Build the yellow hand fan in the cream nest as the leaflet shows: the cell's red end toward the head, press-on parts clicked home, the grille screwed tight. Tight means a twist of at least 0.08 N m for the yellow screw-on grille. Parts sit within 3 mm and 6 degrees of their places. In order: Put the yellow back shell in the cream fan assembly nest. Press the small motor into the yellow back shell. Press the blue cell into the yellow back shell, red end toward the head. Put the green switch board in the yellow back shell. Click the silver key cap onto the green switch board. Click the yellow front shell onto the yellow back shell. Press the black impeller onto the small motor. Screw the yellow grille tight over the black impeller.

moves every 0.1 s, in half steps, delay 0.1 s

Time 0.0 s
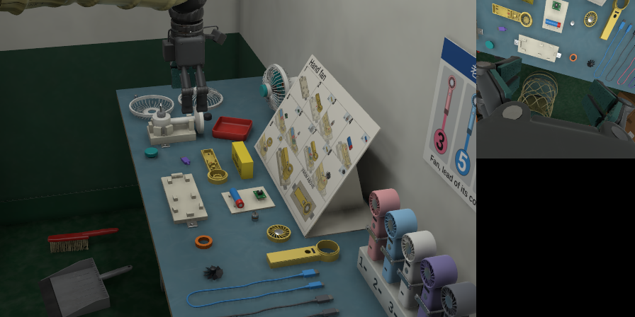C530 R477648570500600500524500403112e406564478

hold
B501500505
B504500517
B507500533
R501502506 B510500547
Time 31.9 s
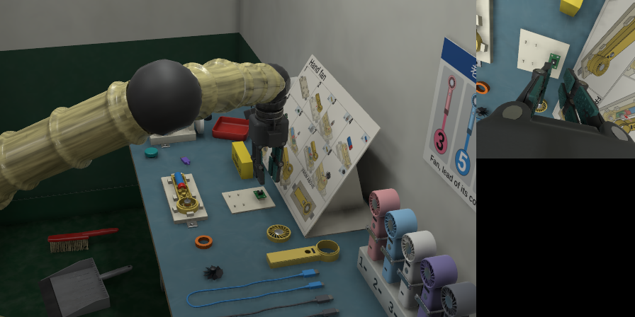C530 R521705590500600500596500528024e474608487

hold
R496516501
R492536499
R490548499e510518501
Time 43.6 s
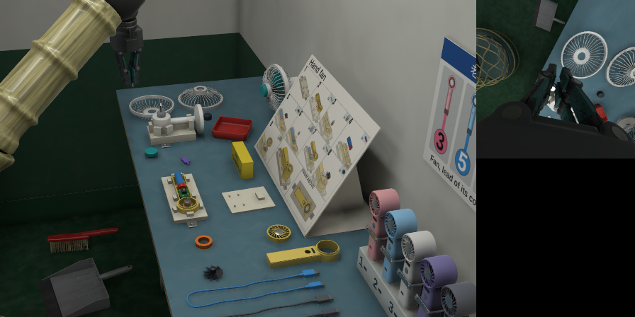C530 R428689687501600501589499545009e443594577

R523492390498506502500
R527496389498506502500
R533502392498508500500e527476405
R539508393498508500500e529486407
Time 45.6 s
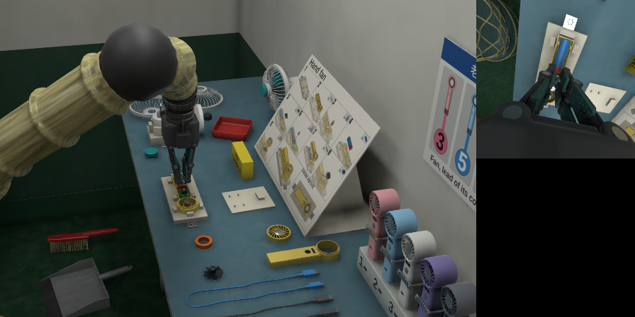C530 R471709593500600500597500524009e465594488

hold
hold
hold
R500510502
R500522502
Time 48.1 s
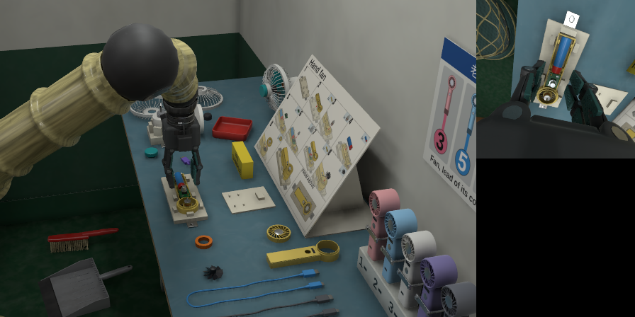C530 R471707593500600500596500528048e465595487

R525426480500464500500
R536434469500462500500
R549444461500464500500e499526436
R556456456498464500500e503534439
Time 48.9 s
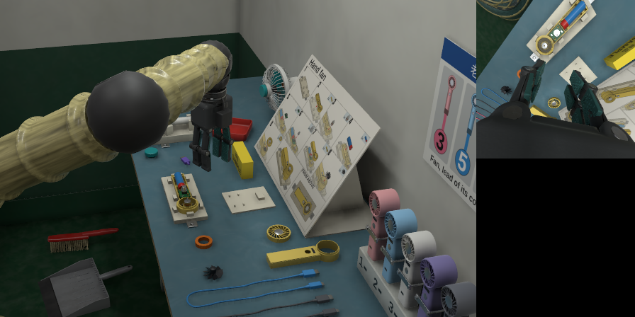C530 R491688577500600501569500572048e464603465

R567508446498464498500e508544458
R565514448498464498500e508548460
R563520449500462500500
R563522449500462500500
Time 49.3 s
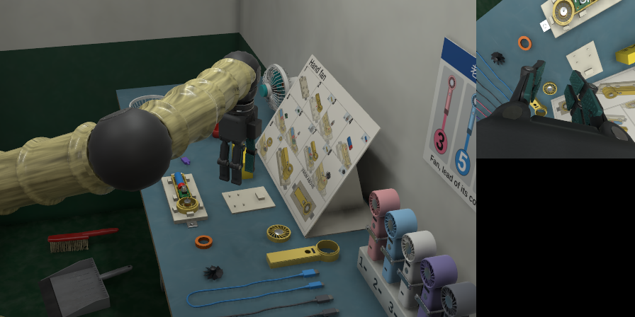C530 R507691564499600501543500590048e466616453

R561526449500464498500
R561530449498464498500
R559532449498462498500e505540475
R559532449500462498500e505542475
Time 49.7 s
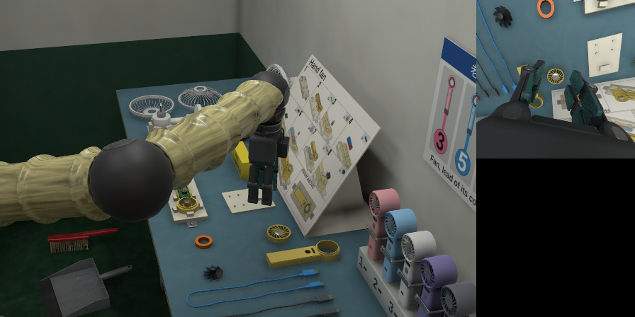C530 R519696554499600500520500598048e466621449

R557534449500464498500e503538477
R557534449500462498500
R554534454500464498500
R548532457500468498500
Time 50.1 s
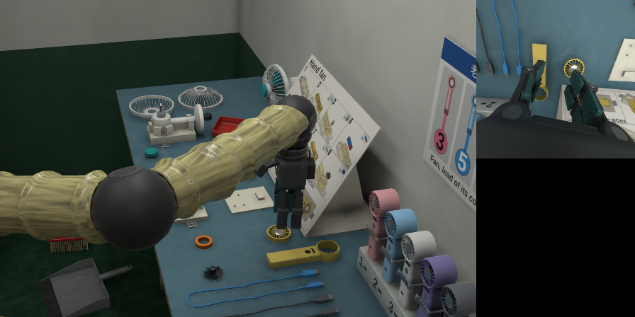C530 R533705542499600501488499599048e467631443

R538528466498474498500
R523518479498482498500
R513508490500490498500
R503502495
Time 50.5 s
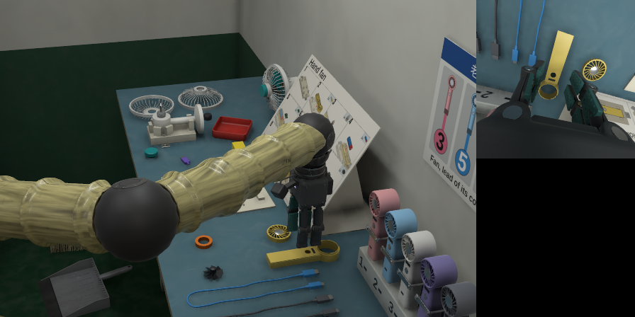C530 R539709537500600500474500597048e468634442

R500498498500500500500
hold
R498498502
hold
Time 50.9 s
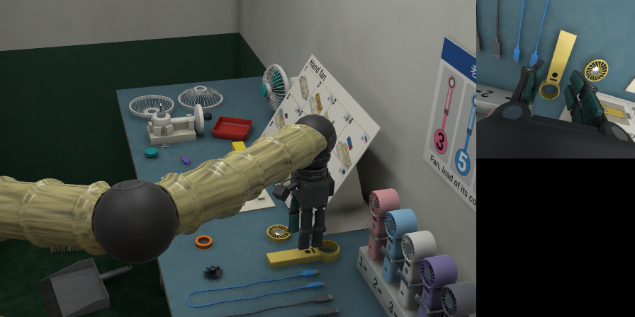C530 R539709536500600500474500596048e467634442

hold
R498498502
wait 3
R498518502
R496536503500502500500e506516499
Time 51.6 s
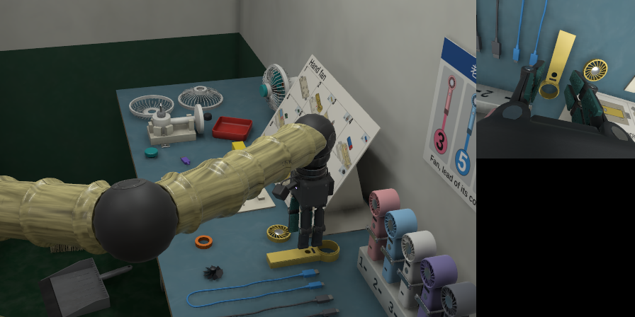C530 R539709537500600500474500597048e468634442

R496548501
R496548499
R496536501
R498522502
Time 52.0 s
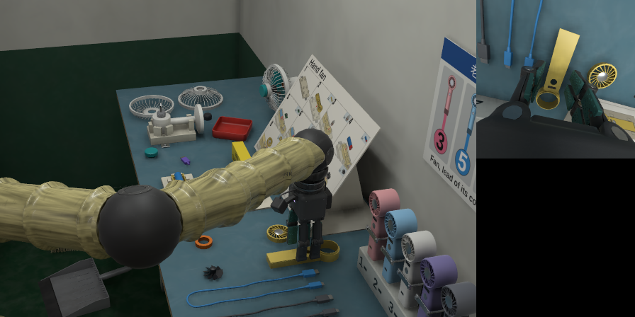C530 R539719537500600500475500597048e469637443

R498510500
hold
hold
hold
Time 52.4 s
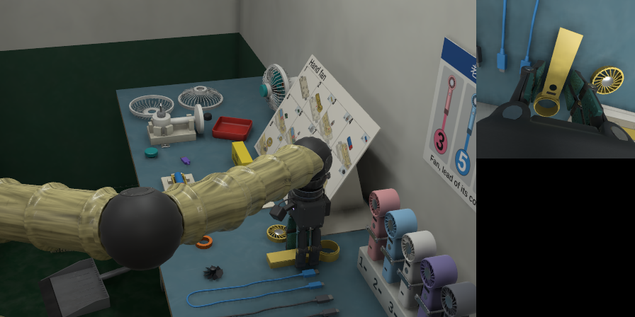C530 R539722537500600500475500597048e469638443

R500498502500500500460
R500498500500500500460
R498498500500500500460
R498498500500500500490
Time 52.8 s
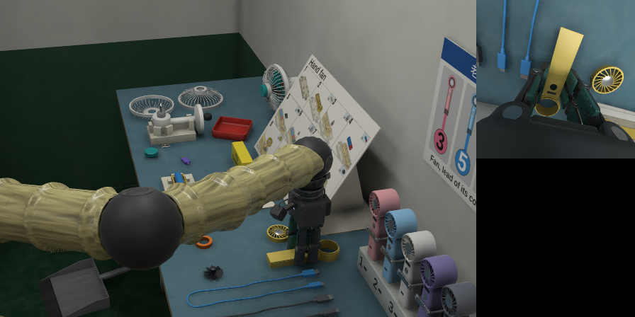C530 R539721537500600500475500597030e469638443

R498498502500500500490
R498498502500500500490
R498500500500500500490
R500498500
hold
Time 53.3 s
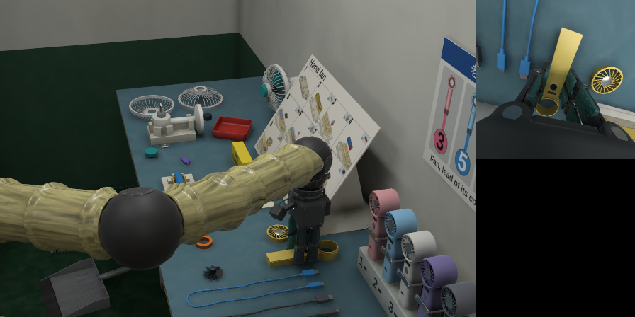C530 R538722537499600500475499597028e469638443

hold
hold
R498478500
R496452503498504500500
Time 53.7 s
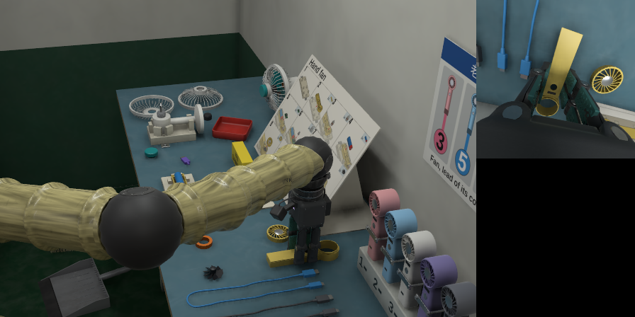C530 R539721537499600500475499597028e469638443

R489432508498518500500
R482424515500530500500e490476497
R469426525500536500500e492478499
R458434532500538500500
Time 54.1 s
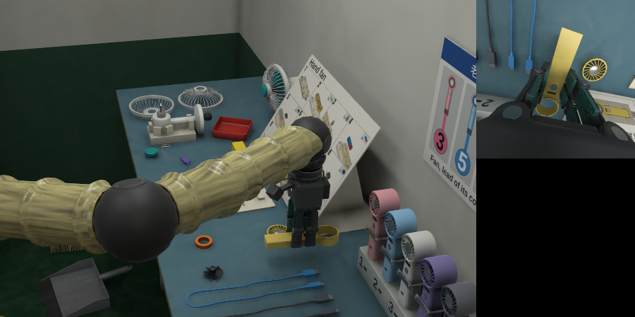C530 R536707539500600501490499600028e467632442

R449444542500538500500
R442452545500536500500
R438462547500536502500
R436472550500538502500e499472520
